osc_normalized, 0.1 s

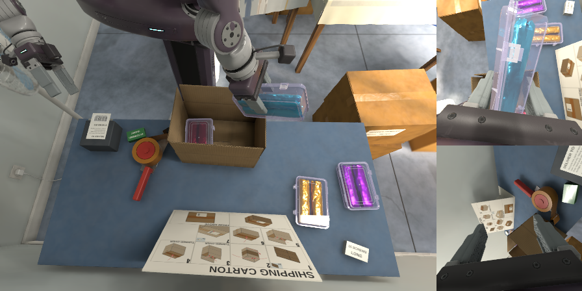R 379 -145 324, 53 60 -59, -54 -30 -79, 81. L 279 412 375, -11 48 -87, 99 -2 -14, 50. Base. Camera 585 396 825, -32 -12 -94, -29 96 -2

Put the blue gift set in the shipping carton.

[0.000, 0.000, 0.000, 0.000, 0.000, 0.000, -0.71, -0.019, -0.068, -0.019, -0.015, 0.140, -0.245, 0.04, 0.000, 0.000, 0.000]
